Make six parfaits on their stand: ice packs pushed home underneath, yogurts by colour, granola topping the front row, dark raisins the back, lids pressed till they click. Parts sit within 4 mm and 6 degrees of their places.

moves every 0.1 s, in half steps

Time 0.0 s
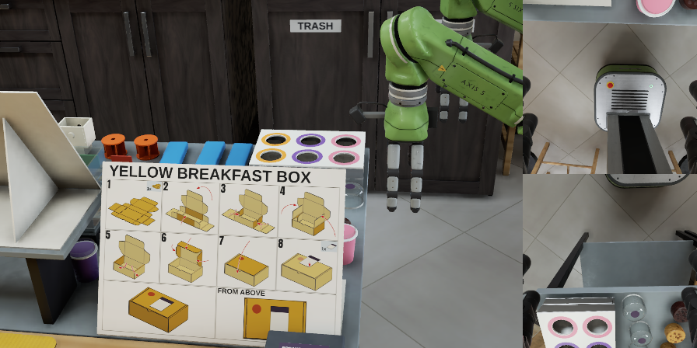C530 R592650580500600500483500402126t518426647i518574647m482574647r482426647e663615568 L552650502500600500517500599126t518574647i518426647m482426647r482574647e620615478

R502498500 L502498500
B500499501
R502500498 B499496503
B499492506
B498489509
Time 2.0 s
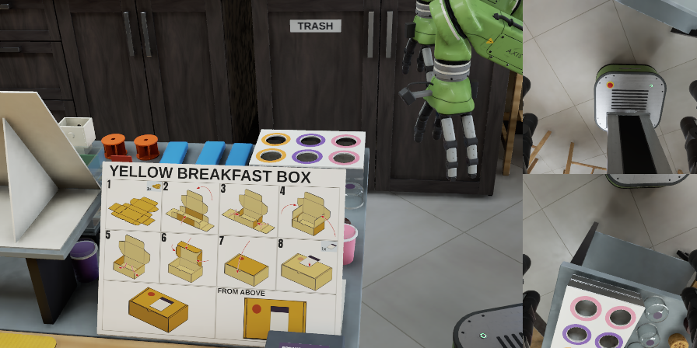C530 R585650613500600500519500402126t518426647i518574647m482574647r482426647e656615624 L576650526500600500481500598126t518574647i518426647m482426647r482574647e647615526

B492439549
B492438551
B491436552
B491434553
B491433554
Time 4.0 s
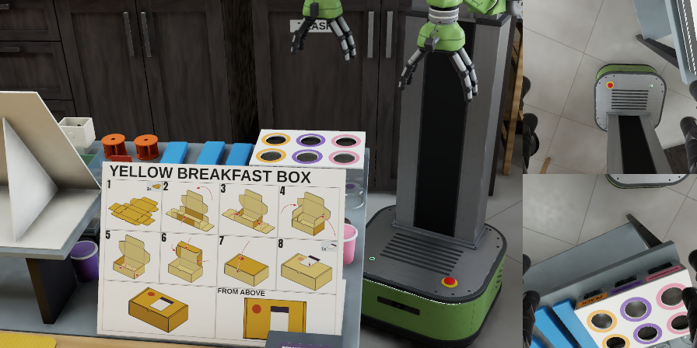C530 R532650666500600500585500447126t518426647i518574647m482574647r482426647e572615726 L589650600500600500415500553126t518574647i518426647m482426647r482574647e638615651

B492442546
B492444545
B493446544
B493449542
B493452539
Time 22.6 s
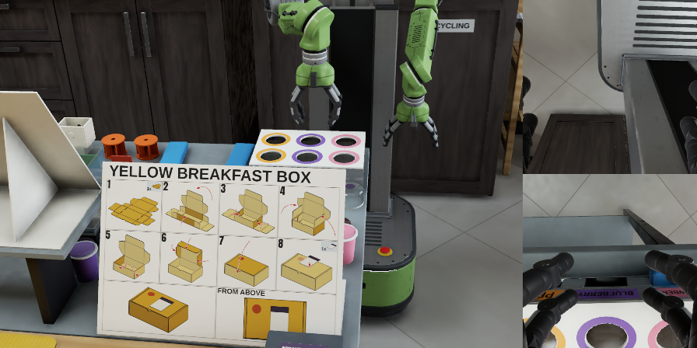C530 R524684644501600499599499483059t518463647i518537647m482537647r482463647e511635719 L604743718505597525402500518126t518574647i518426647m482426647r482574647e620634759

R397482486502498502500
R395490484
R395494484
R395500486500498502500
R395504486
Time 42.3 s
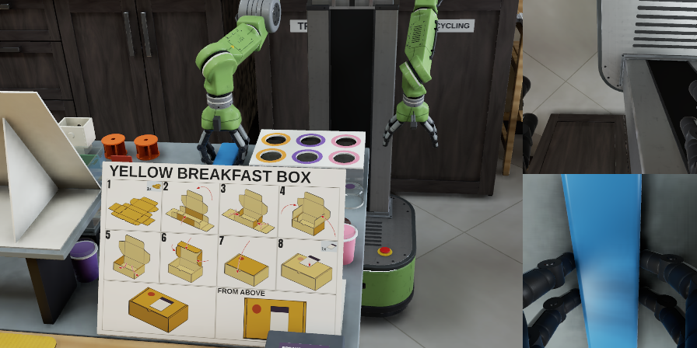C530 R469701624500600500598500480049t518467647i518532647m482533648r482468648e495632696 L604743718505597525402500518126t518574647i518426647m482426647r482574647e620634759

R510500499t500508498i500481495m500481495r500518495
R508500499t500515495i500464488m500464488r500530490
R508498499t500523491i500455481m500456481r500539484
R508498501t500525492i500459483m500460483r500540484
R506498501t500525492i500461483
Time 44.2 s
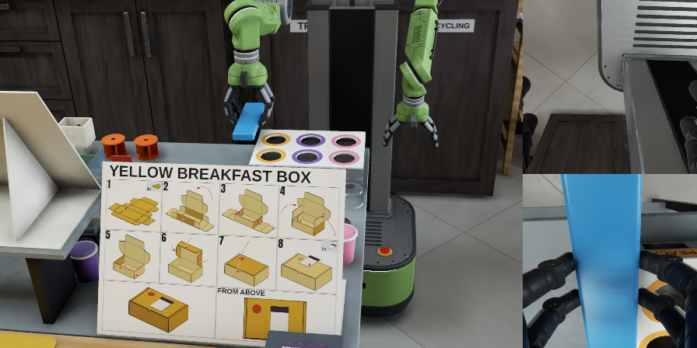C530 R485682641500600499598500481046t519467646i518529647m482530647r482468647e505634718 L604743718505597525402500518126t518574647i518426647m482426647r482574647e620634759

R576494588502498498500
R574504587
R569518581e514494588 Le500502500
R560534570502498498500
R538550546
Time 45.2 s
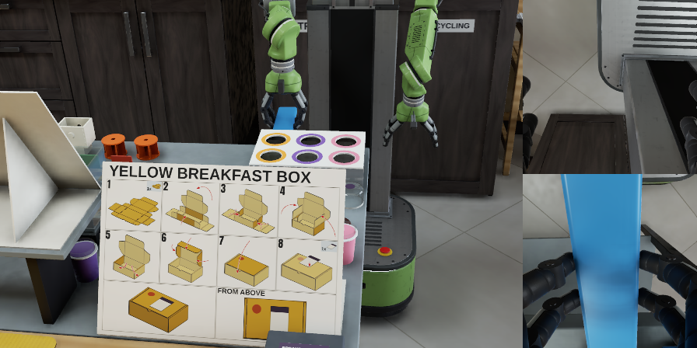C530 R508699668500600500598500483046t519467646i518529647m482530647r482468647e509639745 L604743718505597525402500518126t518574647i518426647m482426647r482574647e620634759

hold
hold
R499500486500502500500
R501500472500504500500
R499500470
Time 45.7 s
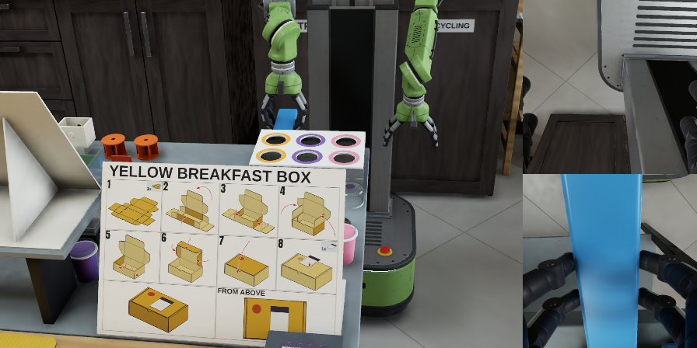C530 R508699667500600500598500482046t519467646i518529647m482530647r482468647e509639742 L604743718505597525402500518126t518574647i518426647m482426647r482574647e620634759

R496498476
R497498486
hold
hold
R493498471
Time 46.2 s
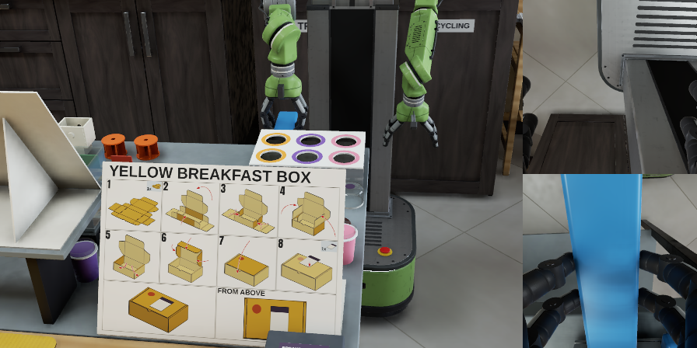C530 R507699662500600500598500481046t519467646i518529647m482530647r482468647e509640739 L604743718505597525402500518126t518574647i518426647m482426647r482574647e620634759

R488498439
R485498426
R486498434
R492496461
hold
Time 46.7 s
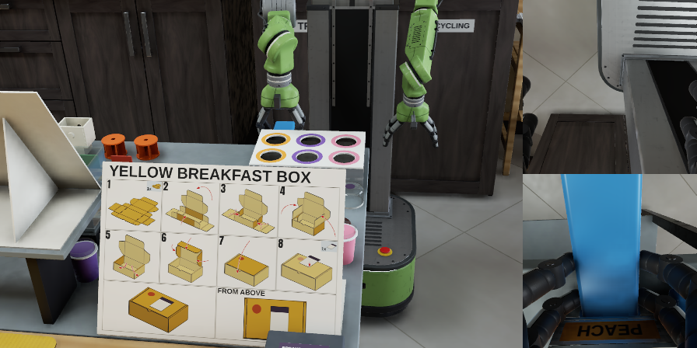C530 R505699647500600500598500481046t519467646i518529647m482530647r482468647e508639723 L604743718505597525402500518126t518574647i518426647m482426647r482574647e620634759

hold
hold
hold
hold
R500500500t500513497i500479494m500479494r500521495
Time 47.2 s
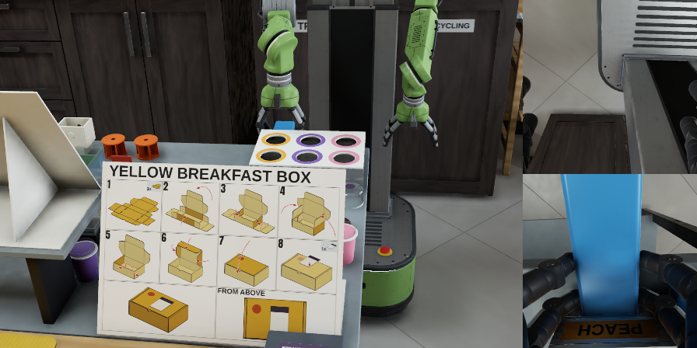C530 R505699647500600500598500481046t519467646i518529647m482530647r482468647e508639724 L604743718505597525402500518126t518574647i518426647m482426647r482574647e620634759

R498500500500498500500t500501500i500499500m500499500r500501500
R496498500t500499500i500501500m500501500r500499500
R496498500500498500500t500499500i500501500m500501500r500499500
Rt500498500i500501500m500501500r500499500
R498498502t500498500i500502500m500501500r500498500
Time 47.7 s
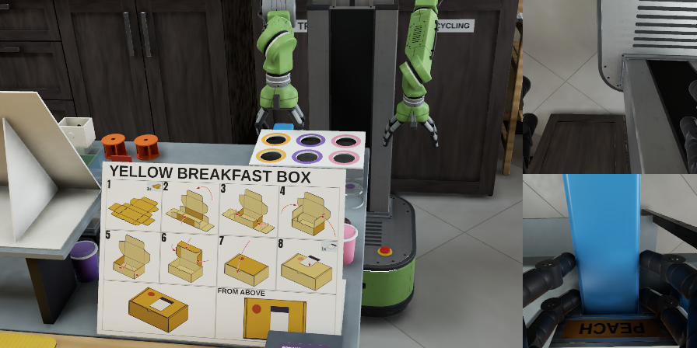C530 R504699647500600500598500482051t519465647i518532647m482533647r482466647e508639723 L604743718505597525402500518126t518574647i518426647m482426647r482574647e620634759

Rt500493500i500510500m500509500r500494500
Rt500495500i500511499m500509499
Rt500498500i500506500m500506500
Ri500501500m500501500
R504500516i500499500
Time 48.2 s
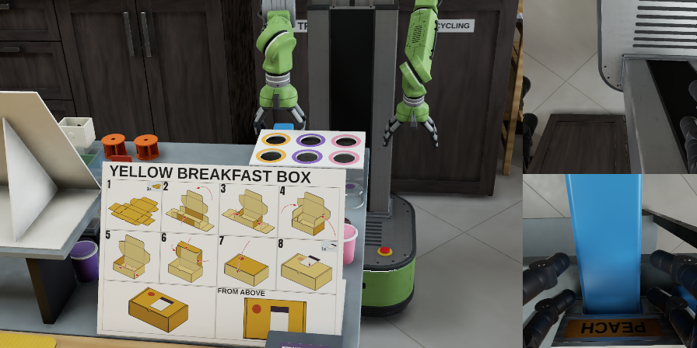C530 R504699647500600500598500482066t519460647i518541647m482541647r482460647e508639723 L604743718505597525402500518126t518574647i518426647m482426647r482574647e620634759

R510500541
R513498570
R517498594
R520500604
R521500600
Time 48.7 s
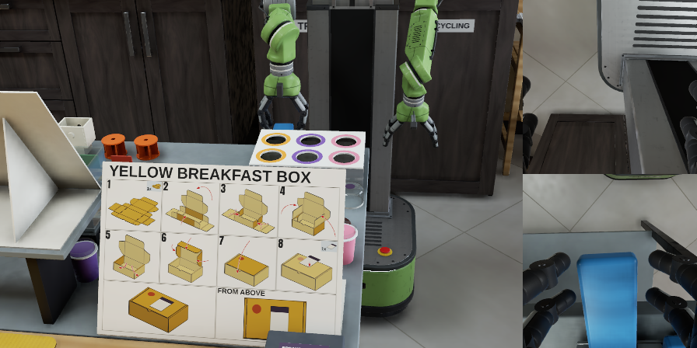C530 R507699666500600500598500482065t519460647i518540647m482540647r482460647e509639743 L604743718505597525402500518126t518574647i518426647m482426647r482574647e620634759

R510500581
R493502554
R473504530
R455506512
R455506490
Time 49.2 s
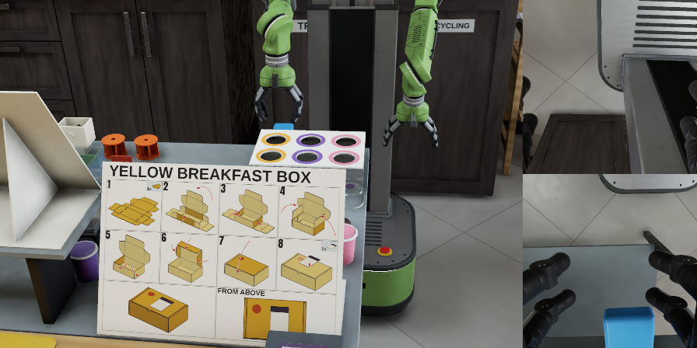C530 R503699680501600500598499482065t519460647i518540647m482540647r482460647e511637756 L604743718505597525402500518126t518574647i518426647m482426647r482574647e620634759

R467502463
R479500442
R484498432
R485498428
R487498428
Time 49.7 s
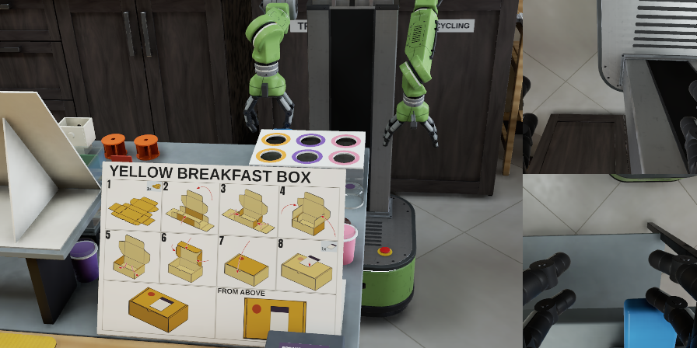C530 R497700665500600501598500483065t519460647i518540647m482540647r482460647e510640740 L604743718505597525402500518126t518574647i518426647m482426647r482574647e620634759

R488498437
R489498449
R492498461
R495498471m500499499
R498500482
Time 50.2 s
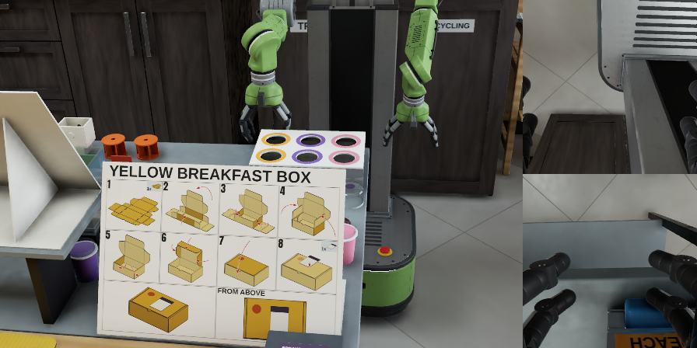C530 R495699652500600501598500482065t519460647i518540647m482540647r482460647e507640727 L604743718505597525402500518126t518574647i518426647m482426647r482574647e620634759

R499500494
R500498504
R502496516
R502496518
hold
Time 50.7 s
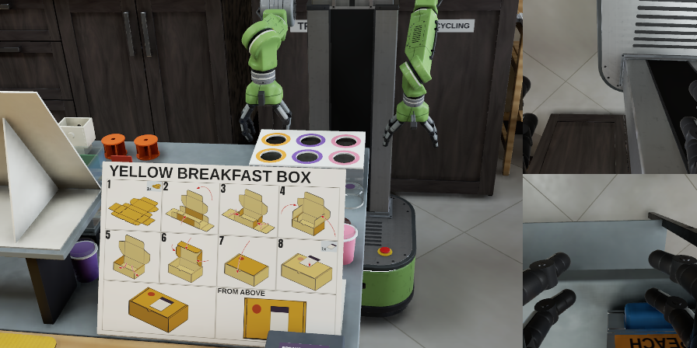C530 R495699653500600500598500483065t519460647i518540647m482540646r482460647e508640729 L604743718505597525402500518126t518574647i518426647m482426647r482574647e620634759

R502498504m500500501
hold
R500500500
hold
hold
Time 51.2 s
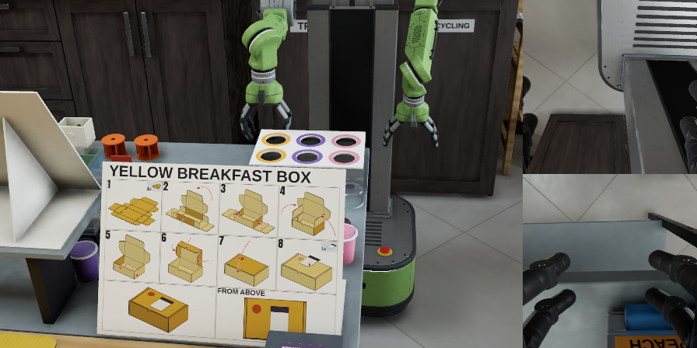C530 R495699654500600500598500482065t519460647i518540647m482540647r482460647e508640729 L604743718505597525402500518126t518574647i518426647m482426647r482574647e620634759

R500502500
hold
hold
hold
R500474500t500496500i500504500m500504500r500496500
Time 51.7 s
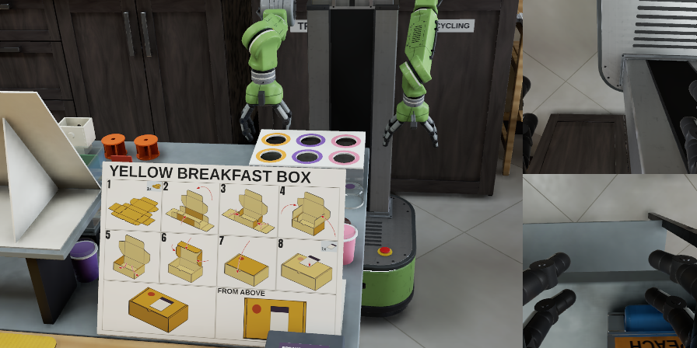C530 R495699654500600500598500482065t519460647i518540647m482540647r482460647e508640729 L604743718505597525402500518126t518574647i518426647m482426647r482574647e620634759

R504446502498500500500
R511424507496500502500
R519408510494500501500
R523402512492500501500
R525402512490500501500
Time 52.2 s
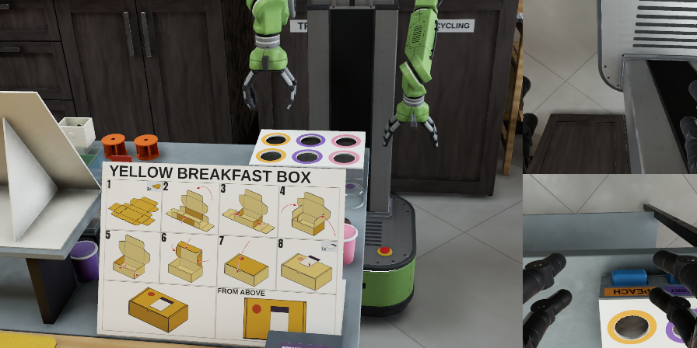C530 R499676656499600493598500482072t519456647i518544647m482543647r482457647e509635732 L604743718505597525402500518126t518574647i518426647m482426647r482574647e620634759

R527402515490500503500
R529402515492500503500
R529404513492500501500
R527406511492502501500
R519422510494502501500
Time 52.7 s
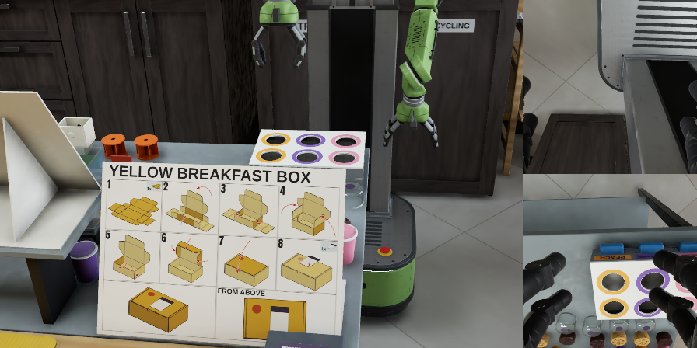C530 R506650659497599484598500482072t519456647i518544647m482543647r482457647e509626736 L604743718505597525402500518126t518574647i518426647m482426647r482574647e620634759

R513444507496500500500
R506472503e499470506 Le500502500
hold
R500500500
hold
hold
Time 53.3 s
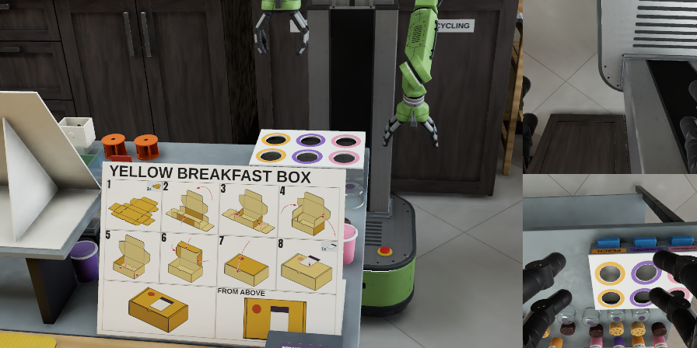C530 R507644660497598483598500482072t519456647i518544647m482543647r482457647e509620738 L604743718505597525402500518126t518574647i518426647m482426647r482574647e620634760

B501496506
B502488516
B503479528
B504472539
B505465549
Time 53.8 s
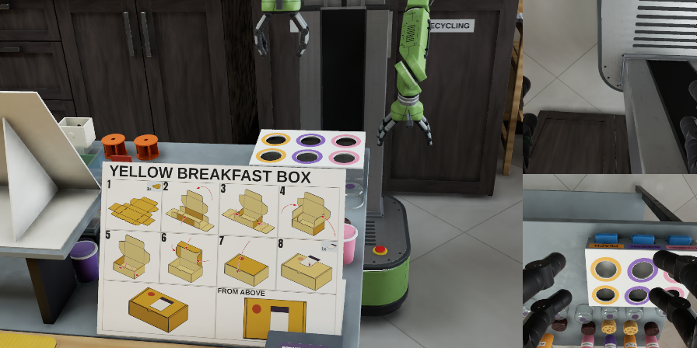C530 R507644657498598483599500488072t519456647i518544647m482543647r482457647e502620734 L600743721503597525401500512126t518574647i518426647m482426647r482574647e611634764

B506458558
R498500498 B508453565
B509449571
B510447575
B510445577
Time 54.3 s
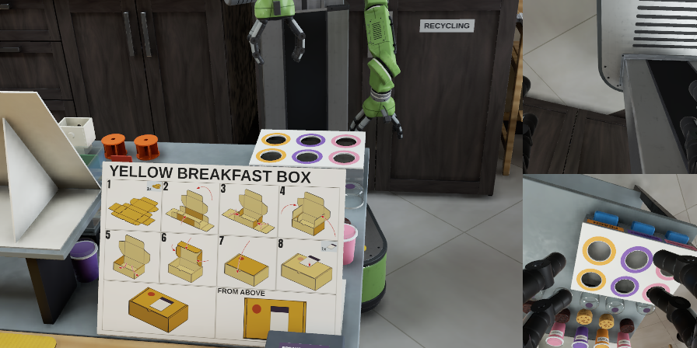C530 R504644644503598483599500515072t519456647i518544647m482543647r482457647e480620718 L577743731496597525401500485126t518574647i518426647m482426647r482574647e578634775

B510445578
B510446576
B510448573
B509452567
B507457561
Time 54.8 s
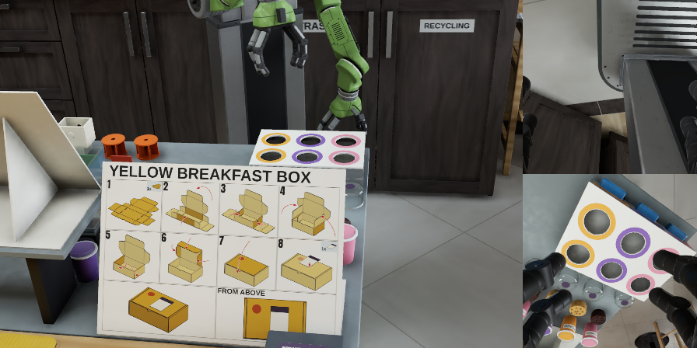C530 R505644630508598484591499541072t519456647i518544647m482543647r482457647e462620695 L551743734490597523409500458126t518574647i518426647m482426647r482574647e541634777

B506462553
B505469543
B504476533
B502485522
B501493510
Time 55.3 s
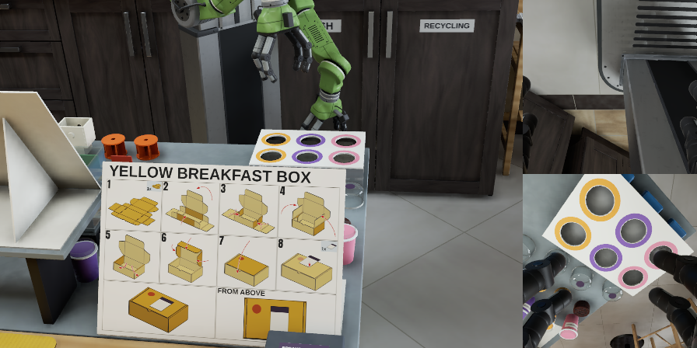C530 R507644622510598486584499555072t519456647i518544647m482543647r482457647e455620680 L537743732487597521416500445126t518574647i518426647m482426647r482574647e520634773

hold
hold
hold
hold
hold
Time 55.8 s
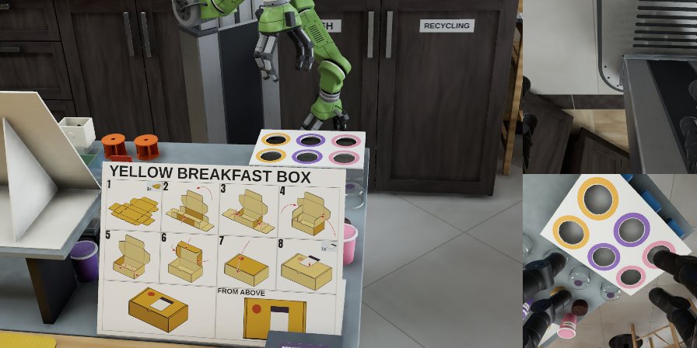C530 R508644623510598485584500555072t519456647i518544647m482543647r482457647e455620680 L537743732486597521417500445126t518574647i518426647m482426647r482574647e520634773

R508508475500504500500
R521516450498510500500
R525524426496516500500e538512455
R525528410496518500500e541510450
R513528401494518497500
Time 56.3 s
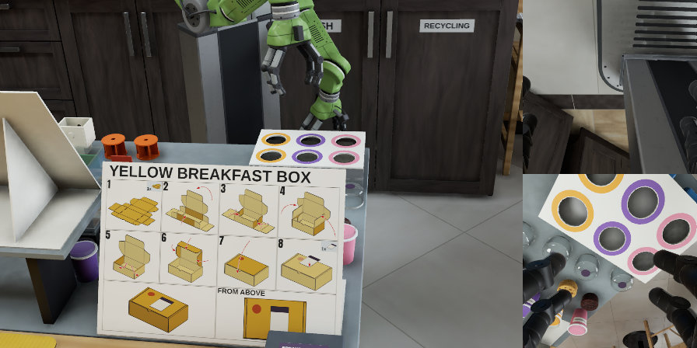C530 R513649608508598484589501546072t519456647i518544647m482543647r482457647e463622671 L537743732486597521416500445126t518574647i518426647m482426647r482574647e520635773

R498526397494520497500
R477524399494520499500
R463524404494520499500
R448526413492520497500
R435526419492520499500
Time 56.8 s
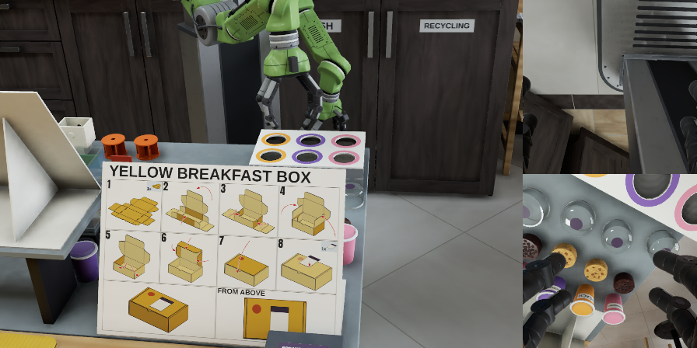C530 R507657581505598479596501529072t519456647i518544647m482543647r482457647e469626656 L537743732486597521416500445126t518574647i518426647m482426647r482574647e520635773

R426526429494520499500
R422526434494520499500
R415526440494520499500
R411526445494520499500
R408526451494520501500
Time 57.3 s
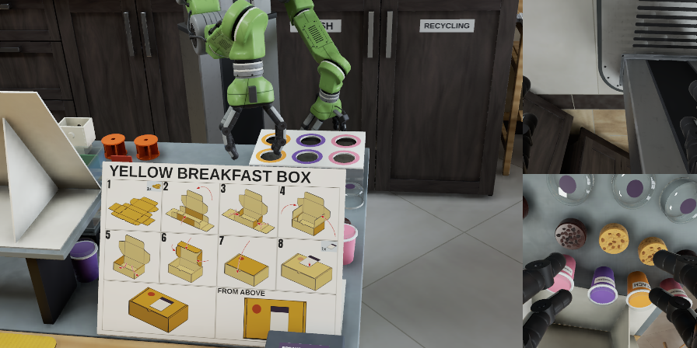C530 R486664563502597475599501511072t519456647i518544647m482543647r482457647e465629649 L537743732486597521416500445126t518574647i518426647m482426647r482574647e520635773

R406524455494520501500
R405524459494520499500
R403526463494520499500
R401526464494520501500
R403524467494520501500
